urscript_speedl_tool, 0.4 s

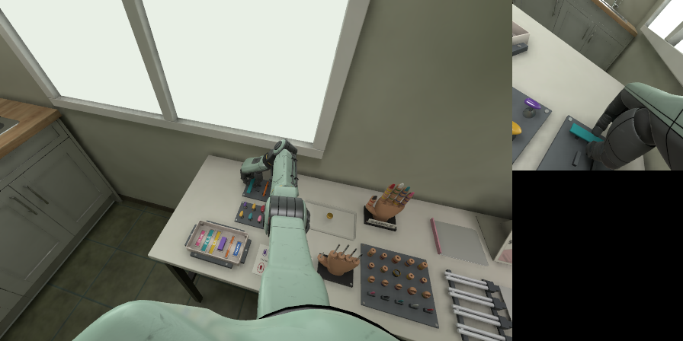R -21 819 642, -3 100 1, -94 -3 35, 2, tips 19 42 149, 21 72 150, 8 53 80, -14 49 72. Base. Head 41 49. Camera 847, 0 75 66, 100 0 0

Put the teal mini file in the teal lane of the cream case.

speedl(in_tool([0.049, 0.015, -0.074, 0.00, 0.00, 0.00]), a=5)
rq_move(255)
set_thumb([0.000, 0.000, 0.000])
set_index([0.000, 0.000, 0.000])
set_middle([0.000, 0.002, -0.010])
set_ring([0.000, 0.003, -0.007])
set_base([0.000, 0.000, 0.000])
set_head([0.00, 0.00])
